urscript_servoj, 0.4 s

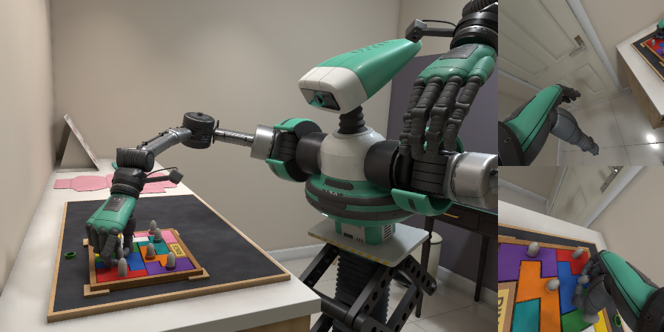R joints 118 40 -110 83 102 -43 0, 654 -124 27, 0 0 -100, 77 64 0, 9, tips 18 30 106, 18 62 109, 7 45 64, -10 42 58, -22 41 52. L joints 109 81 -41 116 94 -108 33, 402 348 308, 0 0 -100, -100 0 0, 96, tips 15 12 123, 21 -106 124, 4 -106 125, -13 -107 122, -28 -104 102. Torso joints 156. Base. Camera 902 573 348, -63 -76 -16, -77 63 4
servoj([2.0557, 0.6969, -1.9267, 1.4413, 1.7851, -0.7553, 0.0010]) # right
rq_move(232) # right
set_thumb([0.018, 0.030, 0.106]) # right
set_index([0.018, 0.062, 0.109]) # right
set_middle([0.007, 0.045, 0.064]) # right
set_ring([-0.010, 0.042, 0.058]) # right
set_little([-0.022, 0.041, 0.052]) # right
servoj([1.9103, 1.4196, -0.7072, 2.0167, 1.6389, -1.8909, 0.5756]) # left
rq_move(0) # left
set_thumb([0.015, 0.012, 0.123]) # left
set_index([0.021, -0.106, 0.124]) # left
set_middle([0.004, -0.106, 0.125]) # left
set_ring([-0.013, -0.107, 0.122]) # left
set_little([-0.028, -0.104, 0.102]) # left
set_torso([0.156])
set_base([0.000, 0.000, 0.0000])

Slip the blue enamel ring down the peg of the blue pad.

servoj([2.0803, 0.7012, -1.9078, 1.4260, 1.8178, -0.7986, -0.0293]) # right
rq_move(215) # right
set_thumb([0.017, 0.024, 0.107]) # right
set_index([0.017, 0.069, 0.108]) # right
set_middle([0.007, 0.044, 0.066]) # right
set_little([-0.021, 0.040, 0.053]) # right
servoj([1.9094, 1.4210, -0.7074, 2.0181, 1.6396, -1.8897, 0.5758]) # left
set_base([0.000, 0.000, 0.0001])
